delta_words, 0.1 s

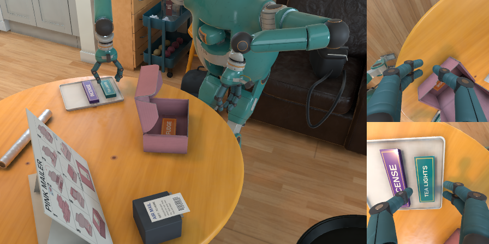R -284 906 1489, 0 100 0, 92 0 39, 61, tips 0 -40 145, 12 38 146, -12 38 146. L 177 810 1171, -15 98 -14, -74 -21 -64, 19, tips 0 18 145, 12 -17 147, -12 -17 147. Base. Camera 970, 2 60 80, 100 -4 0

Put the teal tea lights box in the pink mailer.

R left 2 down 9 tipaway 0 close 1t500500500i500500500m500499500 L right 0 close 1t500500500i500499500m500500500 B500500500
